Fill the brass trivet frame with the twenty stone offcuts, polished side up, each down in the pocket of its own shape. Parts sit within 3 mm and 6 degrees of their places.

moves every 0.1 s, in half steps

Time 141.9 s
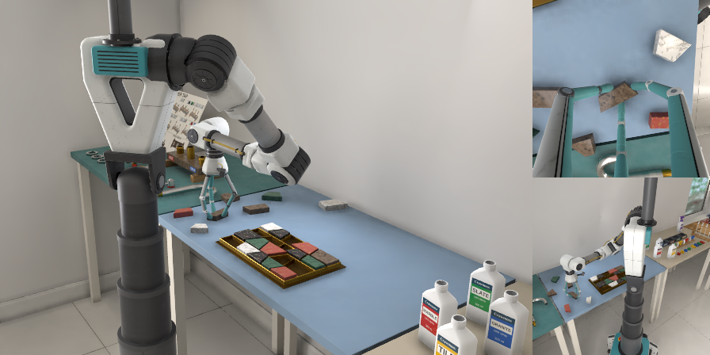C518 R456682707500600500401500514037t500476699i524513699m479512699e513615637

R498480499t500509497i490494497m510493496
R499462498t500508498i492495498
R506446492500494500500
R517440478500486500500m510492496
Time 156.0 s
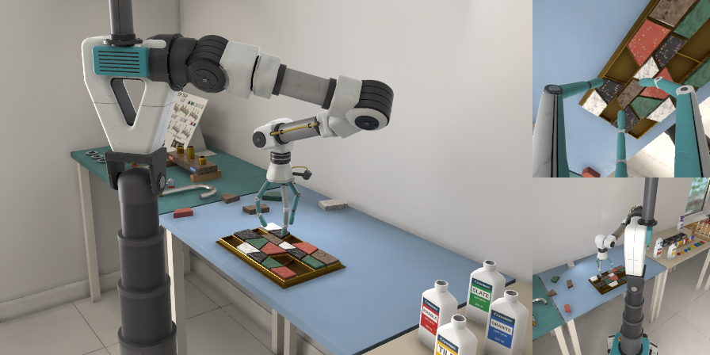C518 R508671661500600500423500437079t500454699i539523699m460523699e557567592

R443496661500598500500
R443496661500598500500
R443498661500600500500
R443500661502600499500
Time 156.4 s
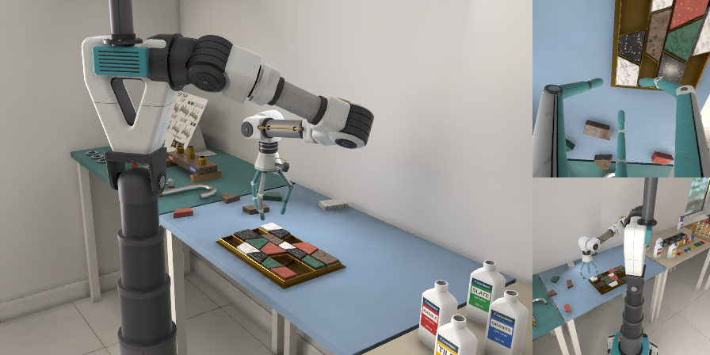C518 R498671689500600500401500489079t500454699i539523699m460523699e549584615

R444502658502598499500
R448506649502594499500
R452508635502584499500
R464512598502562499500
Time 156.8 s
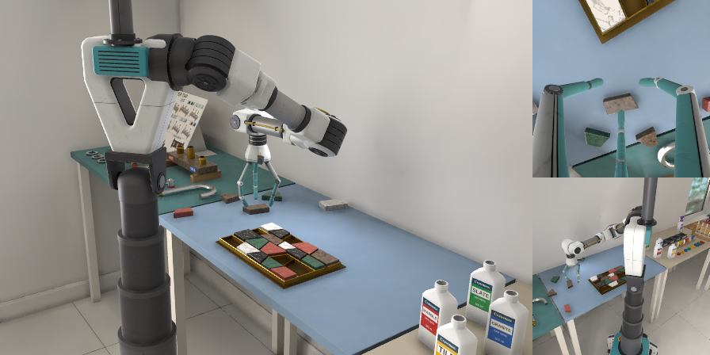C518 R490672715500600500410500543079t500454699i539523699m460523699e535595636

R476512561502540499500
R489510526
R496506509502508499500
hold
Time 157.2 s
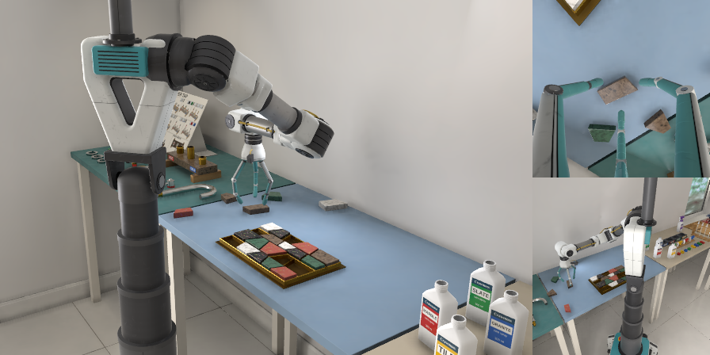C518 R487675723500600500419500559079t500454699i539523699m460523699e529598642

hold
hold
hold
R498508499t500505500i496497500m504497500
R498516501
